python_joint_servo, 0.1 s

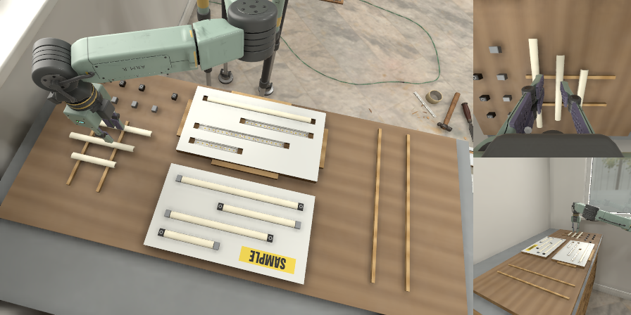R joints -32 107 88 91 73 91 25, 746 -141 83, -1 0 -100, 100 8 -1, 30. Torso joints 590. Base. Camera 971 246 737, -36 -9 -93, -31 95 3
arm.servo_j([-0.557, 1.859, 1.543, 1.595, 1.278, 1.596, 0.444])
arm.gripper.move(0.030)
torso.move(0.590)
base.move(0.000, 0.000, 0.000)

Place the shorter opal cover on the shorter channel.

arm.servo_j([-0.486, 1.853, 1.560, 1.518, 1.291, 1.596, 0.452])
